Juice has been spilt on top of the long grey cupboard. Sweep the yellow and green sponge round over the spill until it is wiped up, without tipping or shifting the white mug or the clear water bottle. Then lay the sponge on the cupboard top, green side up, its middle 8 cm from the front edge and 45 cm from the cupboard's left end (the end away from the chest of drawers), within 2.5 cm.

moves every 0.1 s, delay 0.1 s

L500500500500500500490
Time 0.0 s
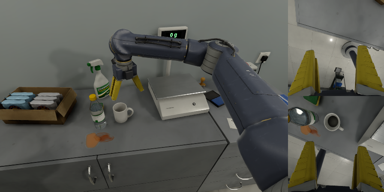C539 R479604380500600500587500549110e564551363 L346607318500600500587500549110e335564234

L503500507501502500500
L509500518502506500500
L517500532502508500500
L523499542503508501500
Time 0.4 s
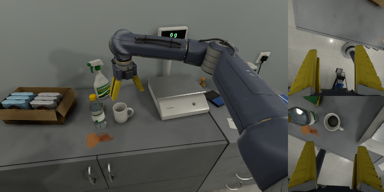C539 R479604380500600500587500549110e564551363 L349607323500600502590499544100e336565237

L528499548503508501500
L531500548503509500500
L533500548503509500500e524509544
L534500547504508500500
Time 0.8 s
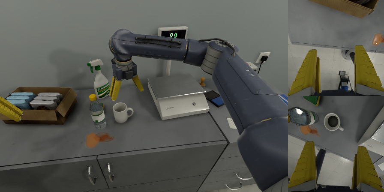C539 R479604380500600500587500549110e564551363 L361607343501600505595498532100e343566255

L536501546504508500500
L536501545504509500500
L537502544504509500500
L539503543504509500500
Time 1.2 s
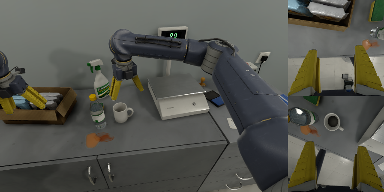C539 R479604380500600500587500549110e564551363 L376607362502600510598496520100e355569272

L540504542504508500500e536508536
L540506541504508500500e539509535
L541509540503509500500
L542510539503509500500
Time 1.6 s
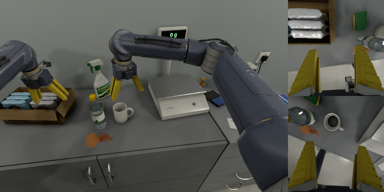C539 R479604380500600500587500549110e564551363 L393609380504599513600495507100e370571288

L542513538504508500500
L542517536504508499500
L541523533504509499500
L540528530504509499500
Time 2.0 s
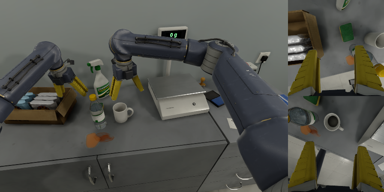C539 R479604380500600500587500549110e564551363 L411615395507598516600493494100e389573301

L536535525503506500500
L529539519502503500500
L521538511
L512533505
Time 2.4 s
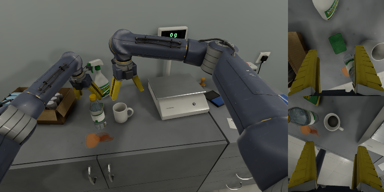C539 R479604380500600500587500549110e563551363 L425630404510598518599493486100e407576308

L505522501
L501510500
hold
hold
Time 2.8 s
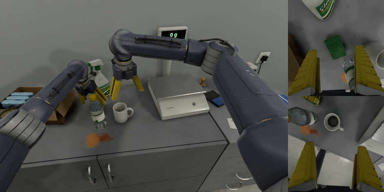C539 R479604380500600500587500549110e564551363 L427637405509598519599493486100e412580308

L500502500
L500511500
L501520500
L501526499
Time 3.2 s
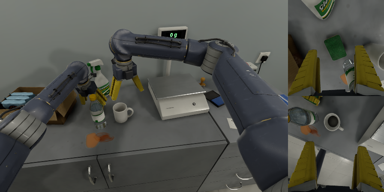C539 R479604380500600500587500549110e564551363 L427640405509598519599493486100e412581308

L501528499
L501525499
L501518500501499500460
L500511500501500500460
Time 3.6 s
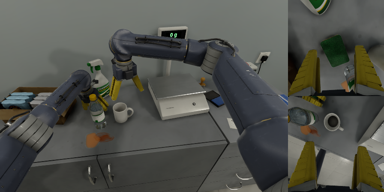C539 R479604380500600500587500549110e564551363 L428651405510598519599493486100e415585308

L499507500500500500460
hold
L501500500
L500499500500500500460
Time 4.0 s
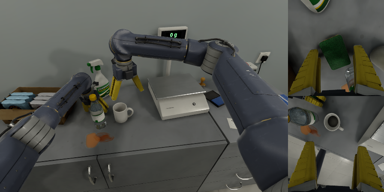C539 R479604380500600500587500549110e564551363 L428653405510598519599493487090e416587308

L500500500500500500460
L500500500500500500471
hold
hold
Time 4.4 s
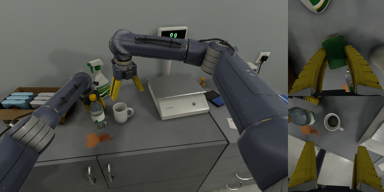C539 R479604380500600500587500549110e564551363 L428653405509598519599493487045e416587308

hold
L492492497500501500500
L483483493500503500497
L473480482500503500500
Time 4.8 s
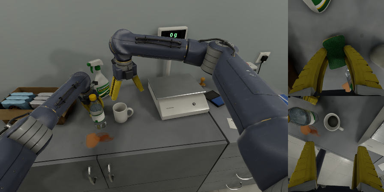C539 R479604380500600500587500549110e564551363 L426651404510598519599493486045e415587307

L470482470500503500500e443511474
L471489458500503500500
L476495450499504500500
L485500445499504500500
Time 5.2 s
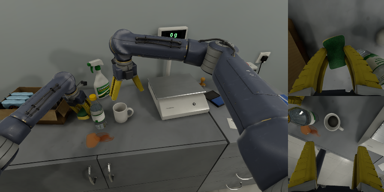C539 R479604380500600500587500549110e564551363 L414645390509598519598494481044e393591297

L493501444499503501500
L503503443500503502500
L511504444500503503500
L521509447499503502500
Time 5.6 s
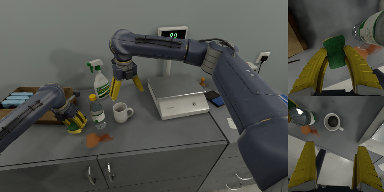C539 R479604380500600500587500549110e564551363 L412645367507598520597497477044e373598280

L528512452499503502500
L534516460499503501500
L536516468499503500500
L532515476
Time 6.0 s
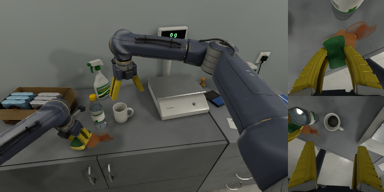C539 R479604380500600500587500549110e564551363 L424650348505598520596500473044e367603270

L524511483
L514506491e506508500
L506504496
hold
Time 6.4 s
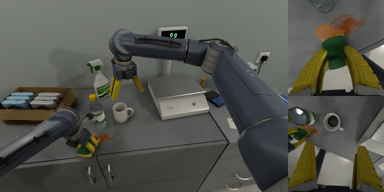C539 R479604380500600500587500549110e564551363 L432654342506598520596500472044e369606269

hold
L491502501
L482502504
L475502512
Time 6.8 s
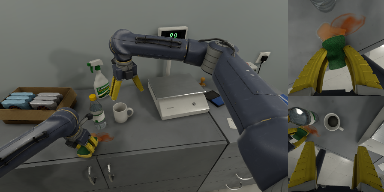C539 R479604380500600500587500549110e564551363 L430654342506598519596500472044e368607269

L476502521
L487501528
L501501529
L516501524
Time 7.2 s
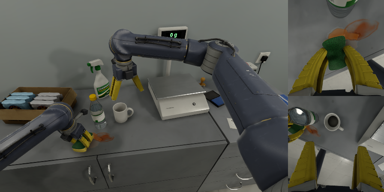C539 R479604380500600500587500549110e564551363 L424654351506598519596499472044e368605270

L526501515
L531501502
L530501490e511507506
L521501479
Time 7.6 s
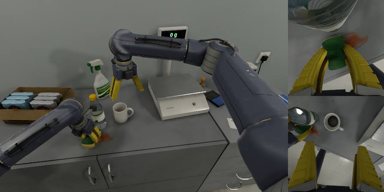C539 R479604380500600500587500549110e564551363 L433654355506598519596500472044e375605277

L510502473
L494502473
L481502478
L471502489
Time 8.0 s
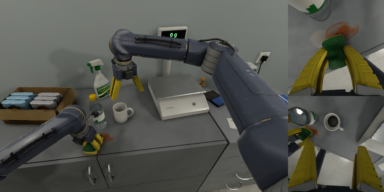C539 R479604380500600500587500549110e564551363 L436654344506598520596500472044e373607273

L468502501
L471502515
L479501525
L494501529e513500515
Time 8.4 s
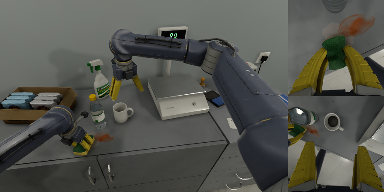C539 R479604380500600500587500549110e564551363 L425654346506598519596499472044e367606268

L508501527e519502519
L521501519e521503520
L529501509
L531502495
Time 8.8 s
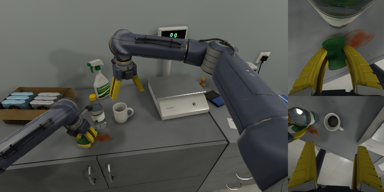C539 R479604380500600500587500549110e564551363 L429654355506598519596499472044e373606275

L527501484
L515501475
L503501472
L487502475
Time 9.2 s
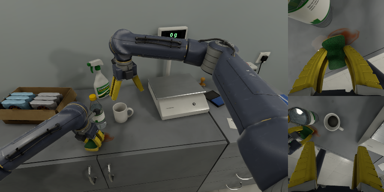C539 R479604380500600500587500549110e564551363 L438654348506598520596500472044e375607276

L476502483
L468502496
L468502508e490500489
L475502520
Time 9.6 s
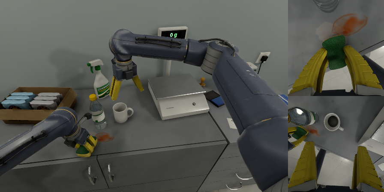C539 R479604380500600500587500549110e564551363 L428654343506598519596500472044e368606269

L486502527
L501501529
L514501525
L526501515
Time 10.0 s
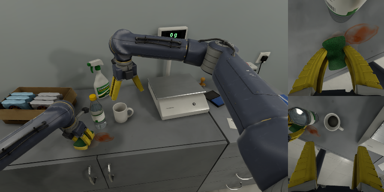C539 R479604380500600500587500549110e564551363 L425654353506598519596499472044e370605272

L532501503
L529501489
L522501479
L509501473e493506488
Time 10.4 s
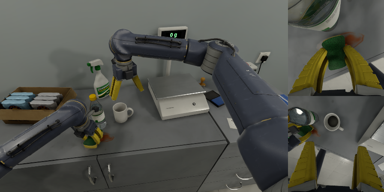C539 R479604380500600500587500549110e564551363 L435654354506598519596500472044e376606277

L495502472
L481502479
L471502487
L466498497
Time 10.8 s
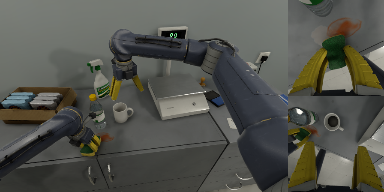C539 R479604380500600500587500549110e564551363 L433654343506598520596500472044e371607271

L464494503
L458488507
L453484507e482487487
L449484508e483488486
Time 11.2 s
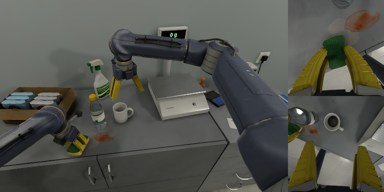C539 R479604380500600500587500549110e564551363 L417650344506598519596500472044e363603265

L452488508
L469494505
hold
L500500500500500501500
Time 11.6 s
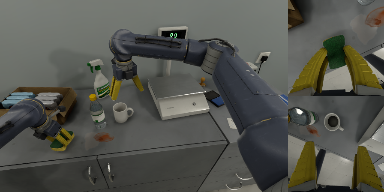C539 R479604380500600500587500549110e564551363 L401646347506598519596499472044e357599260

hold
L499500500
L492503502
L484506503
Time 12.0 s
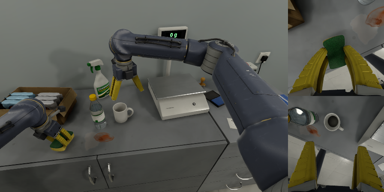C539 R479604380500600500587500549110e564551363 L401646347506598519596500472044e357599260

L481511503
L484514503
L489515502
L494512501500500500540
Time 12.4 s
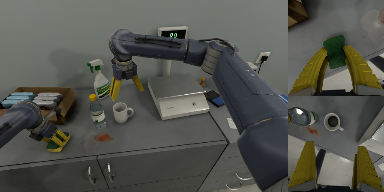C539 R479604380500600500587500549110e564551363 L394651348506598519596500472044e356600258

L498507501500500500540
L499504501500500500540
L499503500500500500540
L500502500500500501538
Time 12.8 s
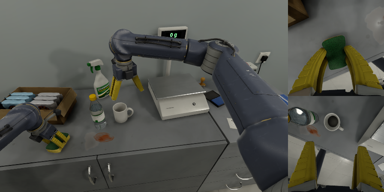C539 R479604380500600500587500549110e564551363 L393654348506598519596499471054e357602257

L500501500
hold
hold
hold
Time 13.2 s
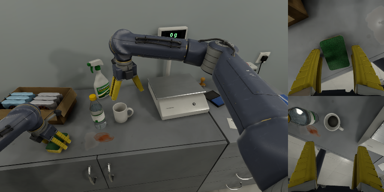C539 R479604380500600500587500549110e564551363 L393654348505598519596500471087e357602258

L500490500
L500480500
L500468500
L501462500
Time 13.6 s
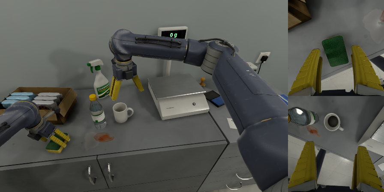C539 R479604380500600500587500549110e564551363 L393649348505598519596500472087e356600258

L500460500
L500463500500500499500e494480505
L500469500
L500477500
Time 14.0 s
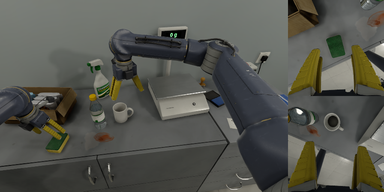C539 R479604380500600500587500549110e564551363 L393633348506598519596500472087e353590260

L500487500
hold
hold
hold
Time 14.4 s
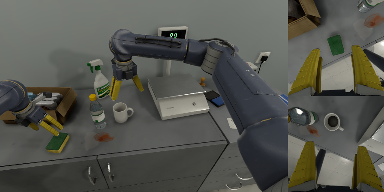C539 R479604380500600500587500549110e564551363 L393628348506598519596500472087e352586261

hold
hold
hold
hold
